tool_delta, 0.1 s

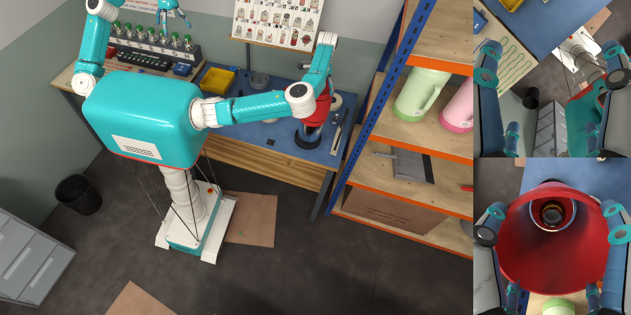R 297 885 963, 2 100 -1, 75 -1 67, 125, tips 0 -67 124, 70 0 123, 0 72 123, -68 0 124. L -310 679 1159, 0 100 -1, 95 0 -31, 126, tips 0 73 123, 73 0 123, 0 -73 123, -73 0 123. Base. Camera 2019, -5 82 56, 100 6 0

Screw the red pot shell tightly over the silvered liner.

R501500539500500500485t499536501i445496499m497447501r559496495 L500500500
